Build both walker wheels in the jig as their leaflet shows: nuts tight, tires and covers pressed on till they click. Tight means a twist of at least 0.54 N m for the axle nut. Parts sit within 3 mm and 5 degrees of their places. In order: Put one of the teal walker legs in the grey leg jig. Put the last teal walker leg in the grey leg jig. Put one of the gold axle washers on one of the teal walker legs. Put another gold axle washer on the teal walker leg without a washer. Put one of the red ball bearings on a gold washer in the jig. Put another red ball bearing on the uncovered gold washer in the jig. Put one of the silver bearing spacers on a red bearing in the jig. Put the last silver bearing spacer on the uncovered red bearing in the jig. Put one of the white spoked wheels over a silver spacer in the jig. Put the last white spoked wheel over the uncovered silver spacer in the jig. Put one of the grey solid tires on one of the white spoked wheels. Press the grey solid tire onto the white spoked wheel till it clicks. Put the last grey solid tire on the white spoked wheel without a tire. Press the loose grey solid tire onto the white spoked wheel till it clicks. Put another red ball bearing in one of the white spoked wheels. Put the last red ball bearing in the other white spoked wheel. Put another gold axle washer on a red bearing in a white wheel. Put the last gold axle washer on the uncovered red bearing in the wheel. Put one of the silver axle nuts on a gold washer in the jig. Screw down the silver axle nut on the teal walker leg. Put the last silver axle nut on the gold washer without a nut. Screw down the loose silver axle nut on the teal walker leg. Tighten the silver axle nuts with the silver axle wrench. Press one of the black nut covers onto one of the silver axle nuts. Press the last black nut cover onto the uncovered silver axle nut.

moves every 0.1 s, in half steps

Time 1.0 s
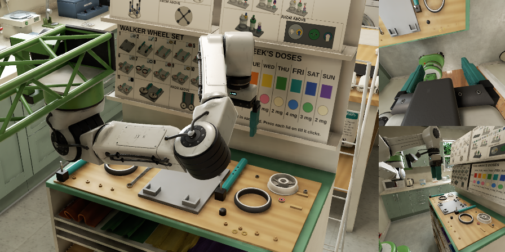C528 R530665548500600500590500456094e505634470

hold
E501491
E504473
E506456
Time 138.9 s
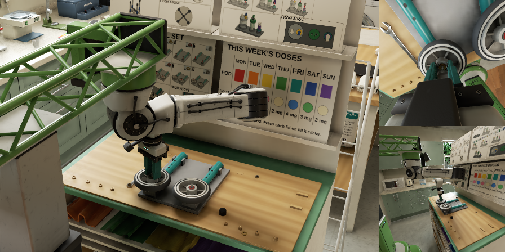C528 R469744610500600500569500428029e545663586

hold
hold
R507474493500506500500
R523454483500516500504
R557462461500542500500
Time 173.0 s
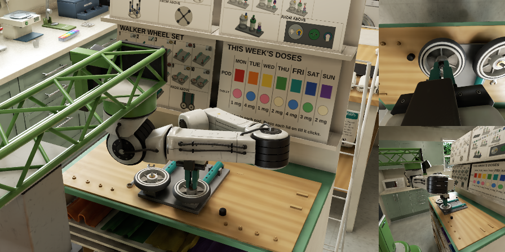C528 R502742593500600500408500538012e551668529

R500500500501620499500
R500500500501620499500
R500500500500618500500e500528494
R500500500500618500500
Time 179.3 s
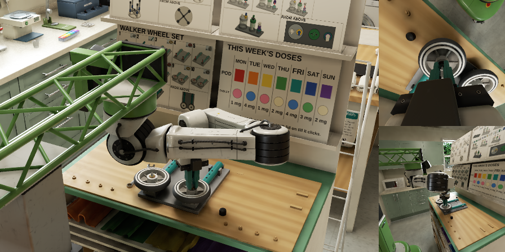C528 R502743593500600500403500475012e551665530

R500500500500618500500
R500500500500618500500
R500498500501620501500
R500500500501620499500
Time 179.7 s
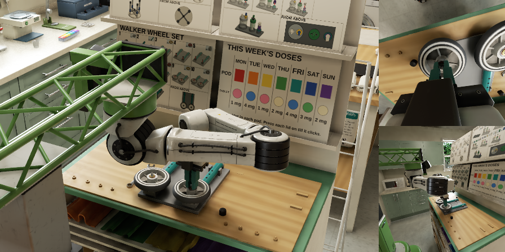C528 R502743593499600500419500558012e551669529

R500500500501618499500
R500500500500618500500
R500498500500618500500e500530492
R500500500501618499500
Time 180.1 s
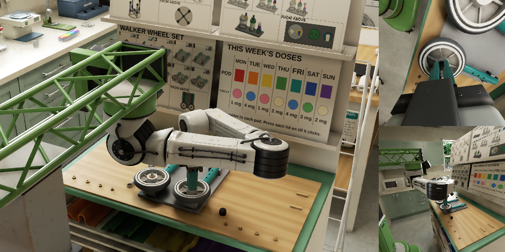C528 R502743593500600500491500600012e551674528

R500500500501616499500
R500498500500596500500
R500498500500568500515
R497498500500536500508
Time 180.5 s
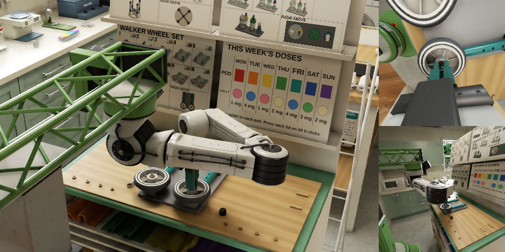C528 R502743593500600500548500588012e551678527

R497498500500514500500
R500500500
hold
R500500500
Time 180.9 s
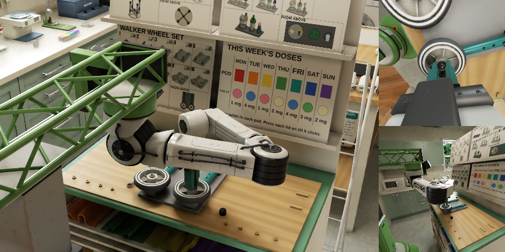C528 R502743593500600500553500585020e551679527

hold
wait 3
R500500500500466500500
R500500500500430500500
R500498500500406500500
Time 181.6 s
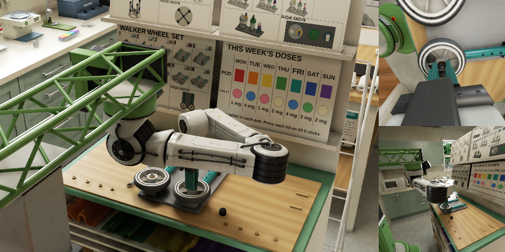C528 R502743593500600500531500595020e551677527

R500498500500396500500
R500500500500392500500
R499500499500390500500
R500500500500390500500
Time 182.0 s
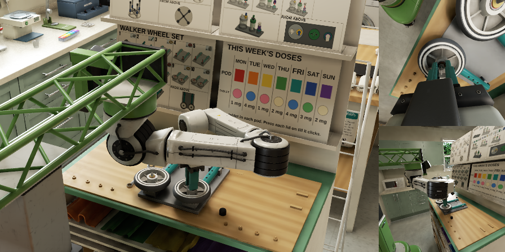C528 R502743593500600500464500593020e551672528

R500498500500390500500
R500498500500390500500
R500500500500390500500
R500500500500388500500
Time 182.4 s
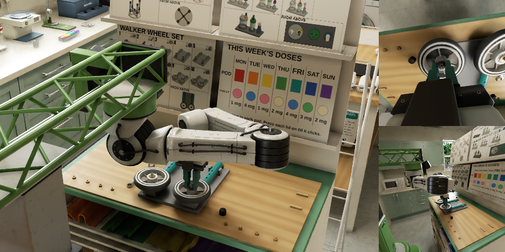C528 R502743593500600500404500529020e551668530

R500500500500388500500
R499498499500390500500
R500498500500390500500
R500500500500390500500
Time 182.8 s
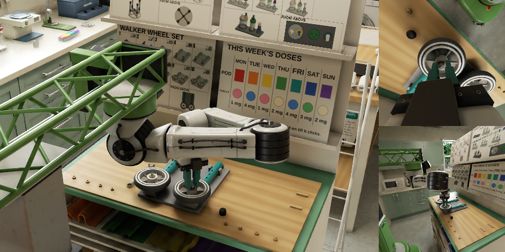C528 R502743593501600500413501451020e551663531

R500500500499390501500e501490499
R500500500499390501500
R500500500500390500500
R500500500500390500500
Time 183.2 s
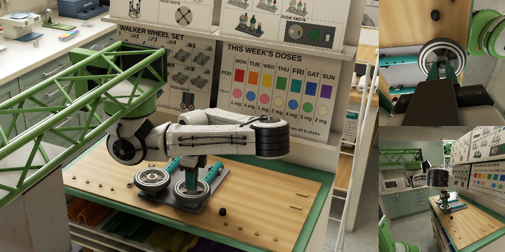C528 R502743594500600500466500406020e551661531

R499498499500392500500
R500498500500406500500
R500500500500428500480
R500500500500460500500
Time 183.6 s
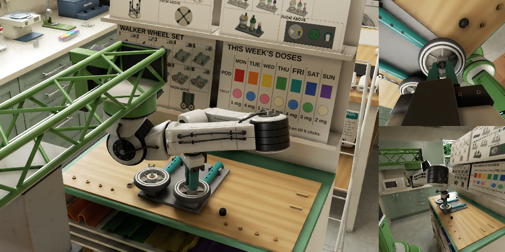C528 R502743594500600500541500409020e551658532

R500500500500486500500
hold
R500500500500500500500
hold
hold
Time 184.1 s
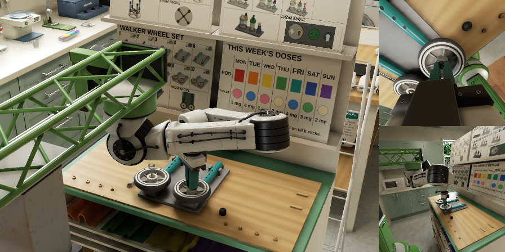C528 R502743593500600500547500412012e551657532

hold
R500498500500524500500
R500498500500552500500
R500500500500578500500
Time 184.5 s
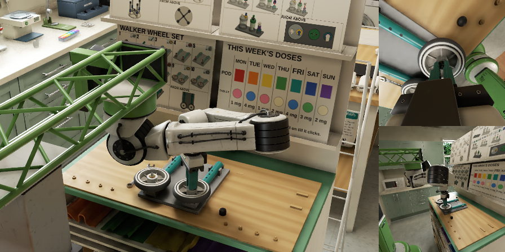C528 R502743593500600500524500403012e551658532

R500500500500596500500e501518496
R500498500500606500500
R500498500500608500500
R500500500500608500500
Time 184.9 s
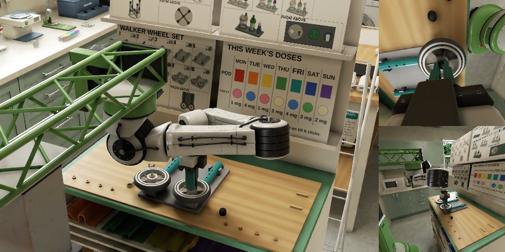C528 R502743593500600500450500413012e551661531

R500498500500608500500
R499498499500608500500
R499500499500608500500
R499500499500608500500e502524493
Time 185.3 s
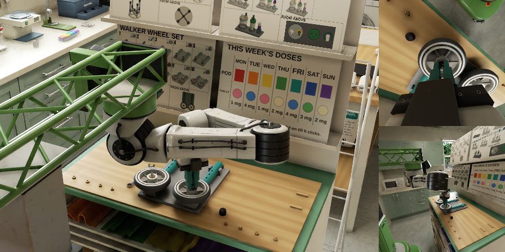C528 R502743593500600500403500475012e551664530

R500498500500608500500
R500498500500608500500
R500498500500608500500
R500498500500608500500
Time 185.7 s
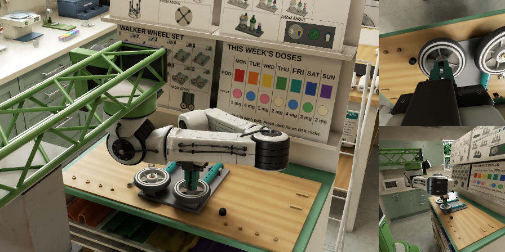C528 R502743593500600500414500551012e551669529

R500500500500608500500
R500500500500608500500
R500498500500604500500
R500498500500586500500
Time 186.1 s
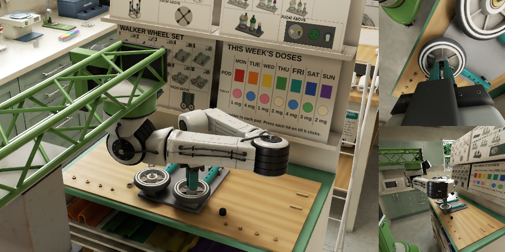C528 R502743593500600499473501596012e551673528

R499498501501566499500
R499498501501544499500
R499498499501528501500
R500498500501516501500
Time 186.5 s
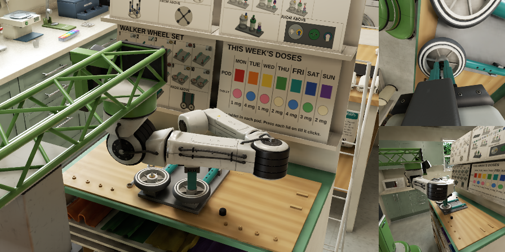C528 R502743593500600500502500600012e551675528

hold
hold
hold
R500498500500502500515
R500498500500502500508
